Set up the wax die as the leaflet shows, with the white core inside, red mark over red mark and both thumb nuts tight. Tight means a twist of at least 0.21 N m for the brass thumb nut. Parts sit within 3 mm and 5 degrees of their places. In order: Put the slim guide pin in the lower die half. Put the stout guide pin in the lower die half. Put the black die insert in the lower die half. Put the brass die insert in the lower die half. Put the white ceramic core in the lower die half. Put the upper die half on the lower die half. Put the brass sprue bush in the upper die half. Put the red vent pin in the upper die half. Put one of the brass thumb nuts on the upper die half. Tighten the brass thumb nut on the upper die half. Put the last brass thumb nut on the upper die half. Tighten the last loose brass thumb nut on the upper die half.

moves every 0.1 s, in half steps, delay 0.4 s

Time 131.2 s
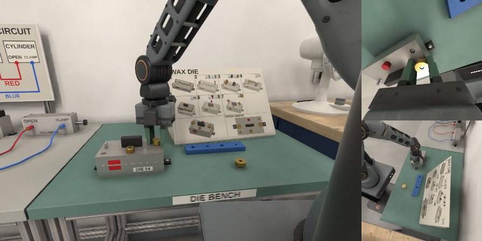C518 R484555364501600500593499464027e531453316

R498500500500602500500
R498500500500602500500
R498500500500602500500
R498500500500602500500
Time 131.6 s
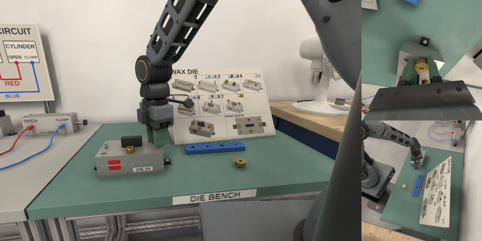C518 R484555364501600499544499410027e531453316

R498500500500602500500
R500500500500602500500
R500500502500602500500
R500500502500602500500
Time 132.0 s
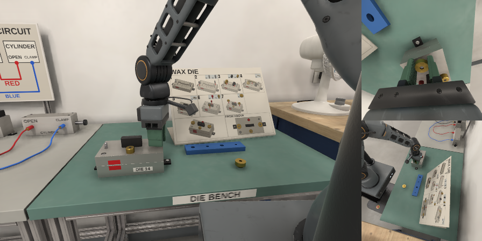C518 R484555364501600499480500402027e531453316

R500500502500602500500
R500500500500596500500
R500500500500560500500
R500500500500524500500
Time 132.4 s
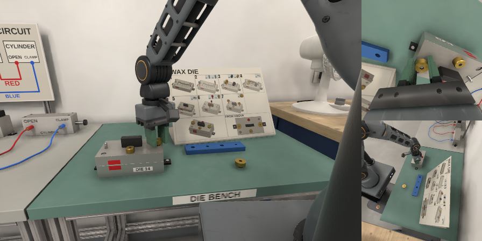C518 R484555364501600499414500449027e530453316

hold
hold
R500500502500512500500
R500500502500522500500
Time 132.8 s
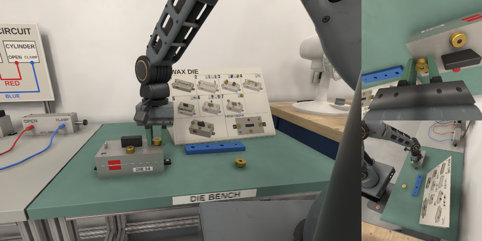C518 R484555364501600499400501500027e531453316

R500500502500518500500
hold
hold
R500500502500504500515
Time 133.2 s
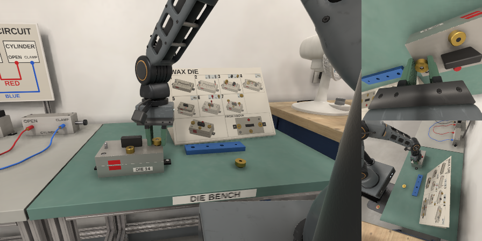C518 R484555364501600499400501506027e530453316

R500500500500502500509
hold
hold
hold
hold
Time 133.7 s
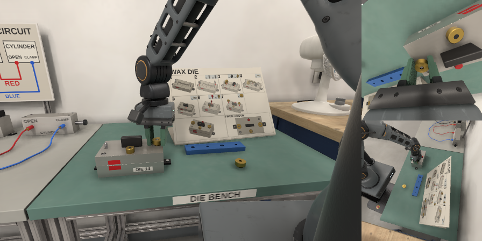C518 R484555364501600499401501510027e530453316

hold
hold
hold
R500484500
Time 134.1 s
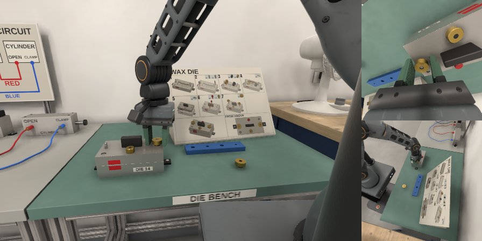C518 R484555364501600499401501511036e530453316

R502470500
R513464499502496500500
R527470498500490500514
R556490496500480500500
R583512496500470500500
R600524494500466500500
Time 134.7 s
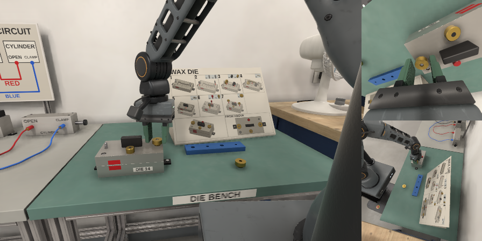C518 R484551364501600499401501511036e533451314

R602528492500464500500
R604528493500462500500
R604528493500462498500
R606526493500462498500
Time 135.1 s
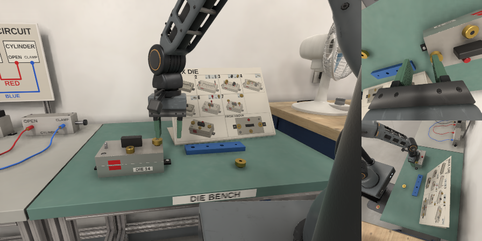C518 R498550363500600500400500494050e541447311

R604526493500462498500
R600526494500464498500
R592526494500468498500
R566524497500476498500
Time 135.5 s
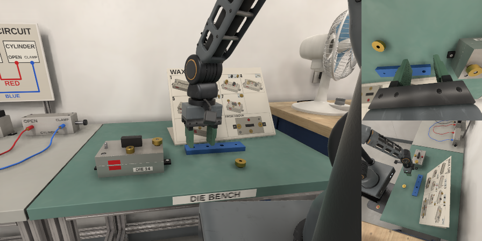C518 R519556361500600499406500467050e548445309

R537520498500486498500
R515512499
R504504499500498500500
R502500500
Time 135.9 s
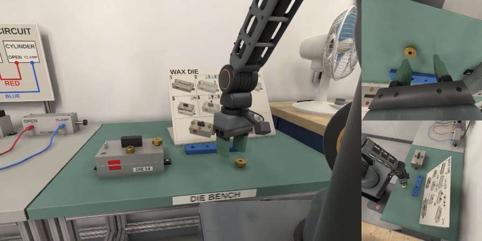C518 R539562360500600499416499445050e553445309

hold
R500502500
R500508500500502500500
R500516500
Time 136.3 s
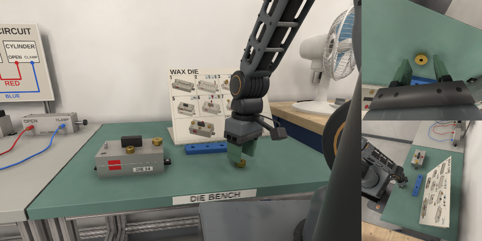C518 R542564359500600499419500441050e553445310

R500522500500502500500
R500524500
R500520500
R500514500
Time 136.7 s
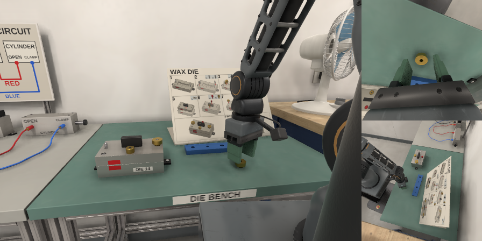C518 R542565359500600499419500442050e553446312

R500508500
hold
hold
R502500500500500500460
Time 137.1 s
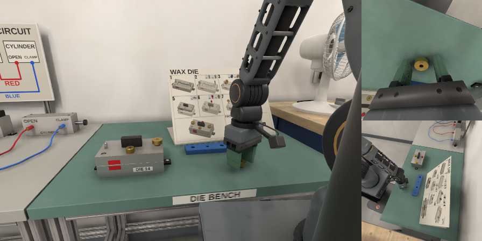C518 R542569359500600499418500442050e552447316

R502500500500500500460
R500500500500500500460
hold
R500500500500500500460
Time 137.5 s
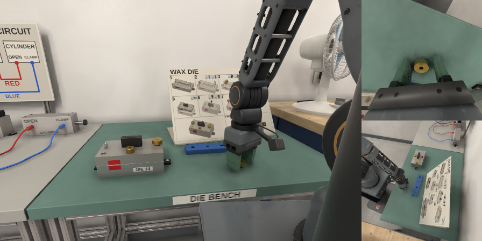C518 R543570359500600499418500442050e552447316

R500500500500500500463
hold
hold
hold
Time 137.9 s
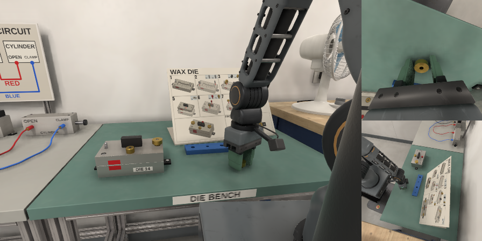C518 R543570359500600499418500442030e552447316

hold
R500474500
R496450499
R478446499500492500500
R453456500498484500500
R424466499498476500500
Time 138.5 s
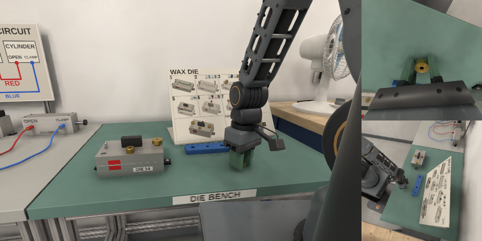C518 R543570359500600499418500442029e552447315

R406470499500468500500
R398474499500464500500
R396474499500464502500
R394474499500464502500
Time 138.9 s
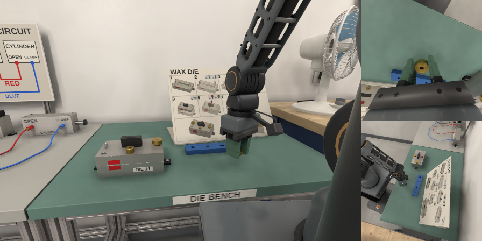C518 R536559360501600499423500436029e552444307

R394474499500464502500
R396476499500464502500
R396474499500466502500
R395474501500466502500
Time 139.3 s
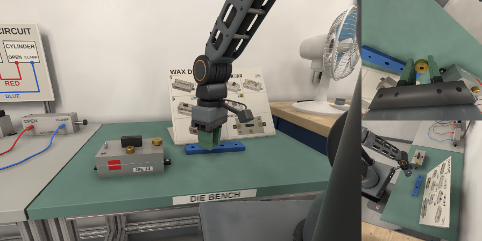C518 R515553359501600499441500419029e546445307

R393474501500464500500
R396474499500464500500
R396474499500464502500
R396476499500464502500
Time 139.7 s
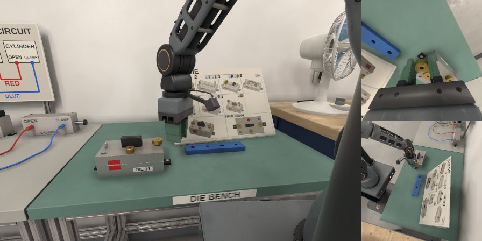C518 R492548359501600499464500407029e537448310

R398476499500466500500
R404480499500468500500
R416490499500472502500
R444512502500482502500
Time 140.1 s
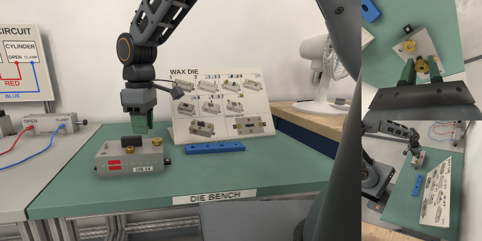C518 R470543360501600499489500401029e527453313

R471532502500490502500
R492534500
R498526500
hold
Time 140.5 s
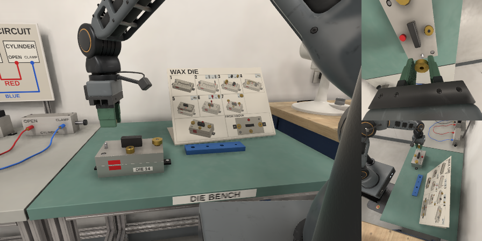C518 R453540360502600499510499400029e518459315

hold
R502500500
hold
hold
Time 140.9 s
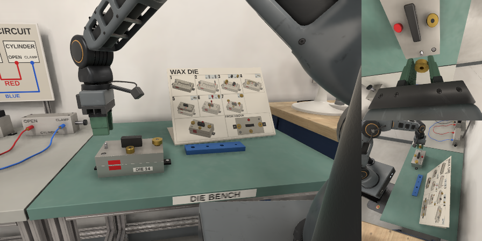C518 R449546360501600499514499401029e514462317

R500502500
R500506500
R500514500
R502518500
R502518500
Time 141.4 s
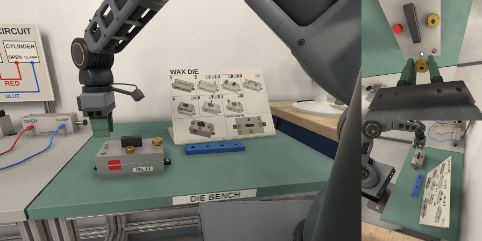C518 R449546360501600499514499401029e514462317

R500512500
R500508500
R500504500
R500506500
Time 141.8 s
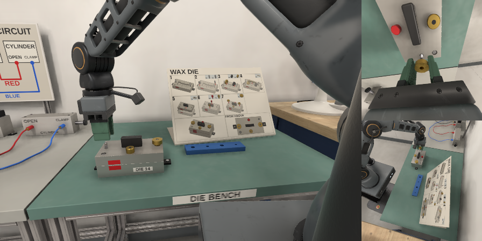C518 R449550360501600499514499401029e513463318

R500508500
R500508500
R500504500
hold
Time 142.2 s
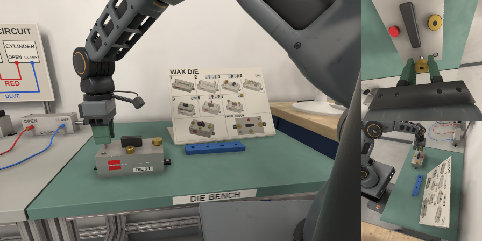C518 R449551360501600499514499401029e513464318

hold
R502504500
R502506500
R500508500
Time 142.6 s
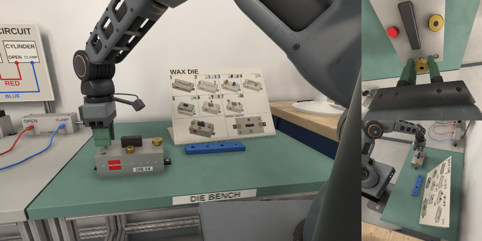C518 R449553360501600499514499401029e512464318

R500508500500508500500
R500506498500546500500
R500502498500586498500
R500502498500606498500
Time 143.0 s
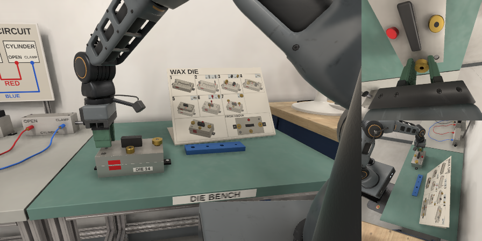C518 R449554360501600499514499401029e512464318

R500502500500610500500
R500502500500612500500
R500502500500612500500
R500502500500610500500
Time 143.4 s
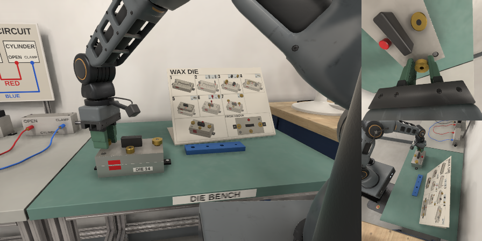C518 R449554360501600499463500407029e512465318

R500502500500612500500
R500502500500612500500
R500502500500612500500
R500502500500610500500
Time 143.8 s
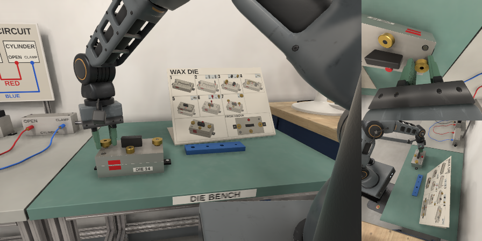C518 R449554360501600500407501463029e512465318

R500502500500610500500
R500502500500612500500
R500502500500612500500
R500502500500612500500
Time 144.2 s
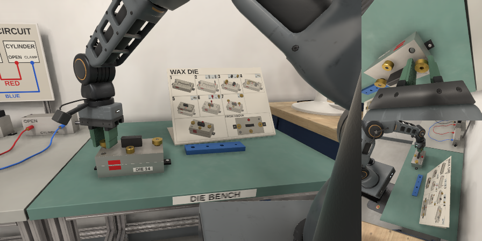C518 R449554360501600500409501542029e512465318

R500502500500610500500
R500502500500610500500
R500502498500604500515
R500502498500568500507
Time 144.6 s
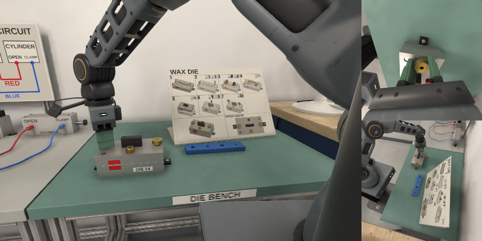C518 R449554360501600500468500595029e512465318

hold
hold
R500502500
hold
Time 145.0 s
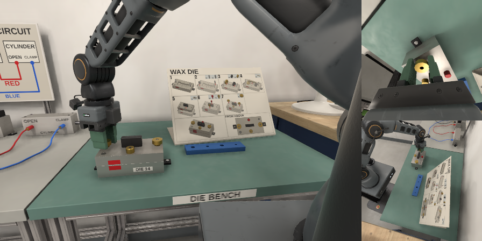C518 R449555360501600500535500594029e512465318

R502500500500492500500
R500500500500456500500
R500498500500418500500
R500498500500398500500
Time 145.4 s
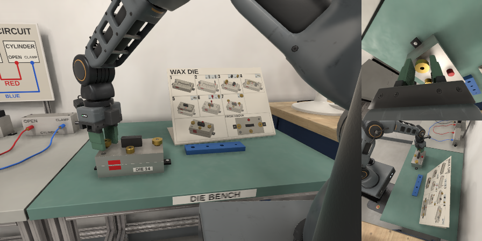C518 R449555360501600500537500593036e512465318

R500500500500394500500
R500500500500392500500
R500500500500392500500
R502500500500392500500
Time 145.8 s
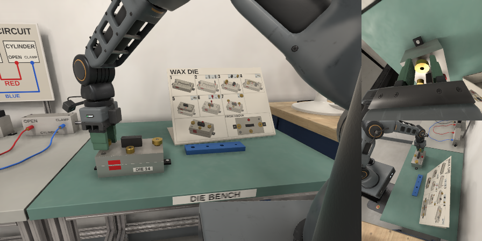C518 R449555360501600500488500599036e512465318

R502500500500392500500
R500500500500394500500
R500498500500394500500
R500500500500392500500
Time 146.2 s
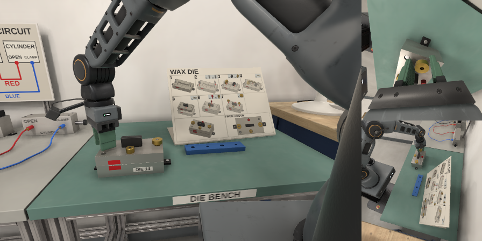C518 R449555360501600500421501561036e512465318

R500500500500392500500
R500500500500392498500
R500498500500392498500
R500500500500394500500
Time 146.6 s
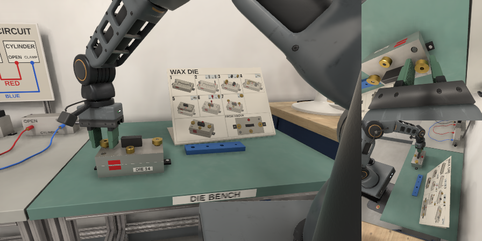C518 R449555360501600500401501487036e512465318

R500500500500394500500
R500500500500392500500
R500500500500392500500
R502500500500394500500
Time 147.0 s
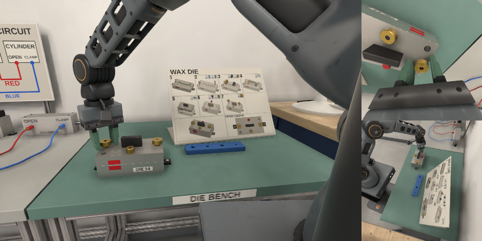C518 R449555360501600500431501427036e512465318

R502500500500394500500
R500500500500392500500
R500500500500392500500
R500500500500392500500
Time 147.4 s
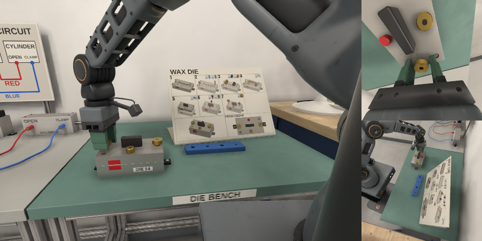C518 R449555360501600500512500401036e512465318

R500498500500392500500
R500498500500394500500
R500500500500400500500
R500500500500436500500
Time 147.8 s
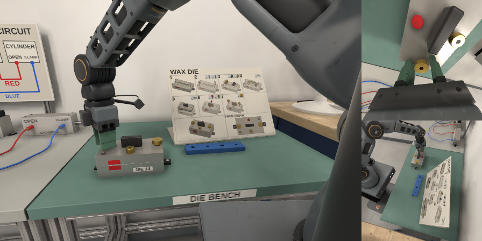C518 R449555360501600499579499439036e512465318

hold
R500500500500496500500
R500500500500500500464
hold
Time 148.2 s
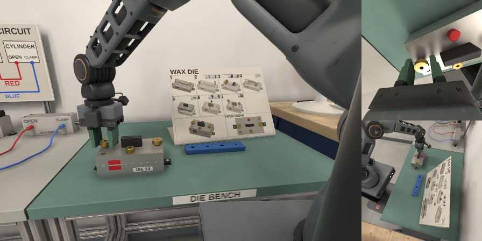C518 R449555360501600499600499500036e512465318

hold
hold
hold
hold
hold
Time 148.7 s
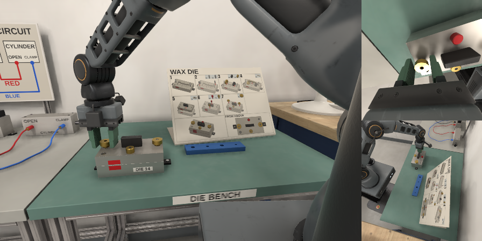C518 R449555360501600499600499502036e512465318

hold
hold
hold
R500500500500544500500
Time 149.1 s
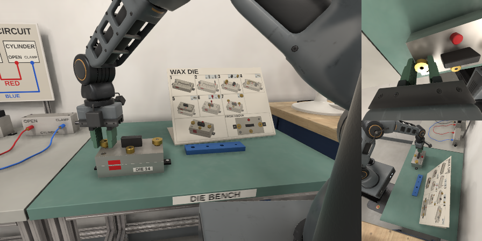C518 R449555360501600499600499502027e512465318

R500500500500588500500
R500500500500606500500
R500500500500606500500
R500500500500608500500
R502500500500608500500
R502500500500606500500
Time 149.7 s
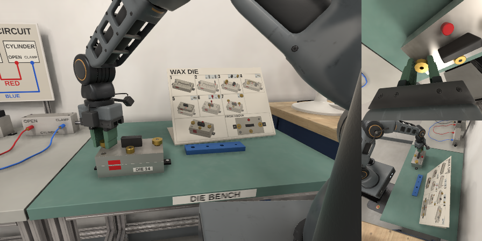C518 R449555360501600499589499454027e512465318

R502500500500606500500
R502500500500608500500
R502500498500608500500
R500500498500608500500
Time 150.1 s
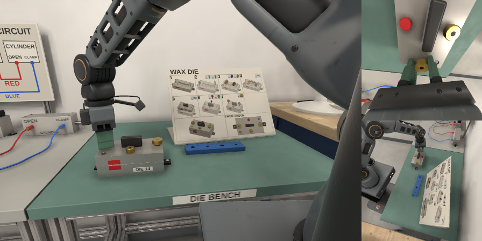C518 R449555360501600500539499408027e512465318

R500500498500608500500
R500500498500608500500
R502500498500606500500
R502500498500606500500
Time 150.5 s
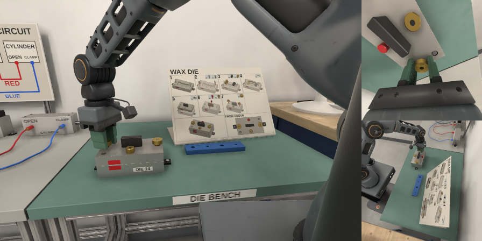C518 R449555360501600500454500411027e512465318

R500500498500608500500
R500500498500608500500
R500500498500608500500
R500500498500608500500
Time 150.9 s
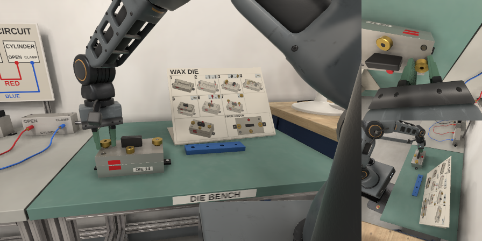C518 R449555360501600500408501460027e512465318

R500500498500606500500
R500500498500606500500
R500500498500608500500
R500500498500608500500
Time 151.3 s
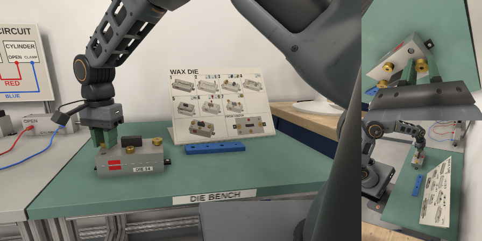C518 R449555360501600500411501546027e512465318

R500500498500608500500
R500500500500608500500
R500500500500600500515
R500500500500564500509
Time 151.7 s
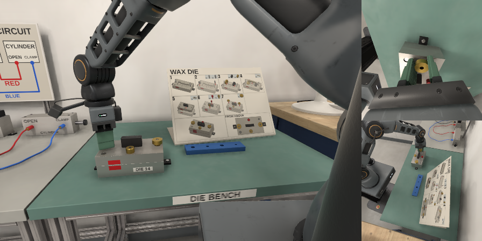C518 R449555360501600500470501595027e512465318

hold
hold
hold
hold
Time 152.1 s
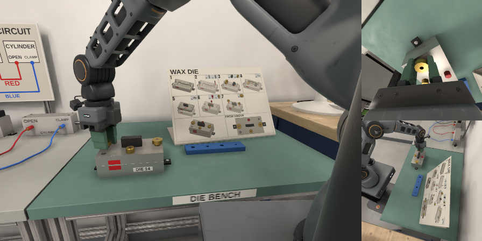C518 R449555360501600500532500595027e512465318

R500500500500494500500
R500500500500456500500
R500500500500416500500
R500500500500396500500
R500500498500394500500
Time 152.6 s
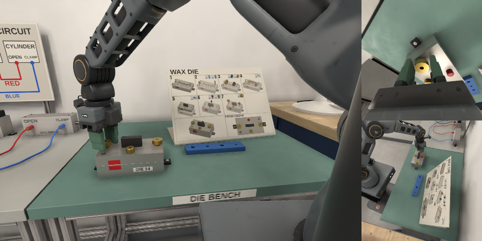C518 R449555360501600500536500593036e512465318

R500500500500392500500
R500498500500392500500
R502500500500394500500
R502500500500394500500
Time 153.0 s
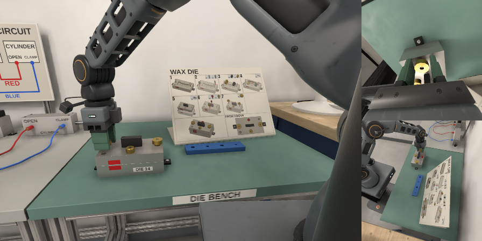C518 R449555360501600500477501597036e512465318

R500500500498392500500
R500498500498392500500
R500500500500392500500
R500500500500394500500
